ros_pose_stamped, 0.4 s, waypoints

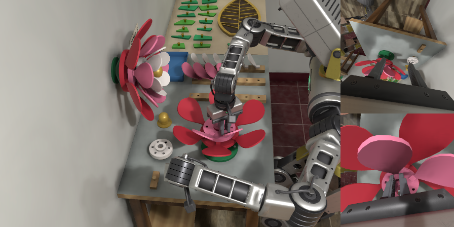R 369 131 140, 0 0 -100, 78 62 0, 13. L 420 400 215, 8 -56 -83, 99 13 0, 60. Base. Camera 209 1012 1086, 27 -67 -69, -95 -28 -10
right_pose: {position: {x: 0.3689, y: 0.1311, z: 0.1400}, orientation: {x: 0.435, y: 0.900, z: -0.001, w: 0.001}}
right_gripper: {position: 0.0126}
left_pose: {position: {x: 0.4197, y: 0.3997, z: 0.2147}, orientation: {x: 0.629, y: 0.719, z: -0.193, w: 0.223}}
left_gripper: {position: 0.0601}
base: {forward: 0.0000, left: 0.0000, turn_left: 0.000}

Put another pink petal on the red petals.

right_pose: {position: {x: 0.3689, y: 0.1311, z: 0.1304}, orientation: {x: 0.435, y: 0.900, z: 0.000, w: 0.001}}
right_gripper: {position: 0.0095}
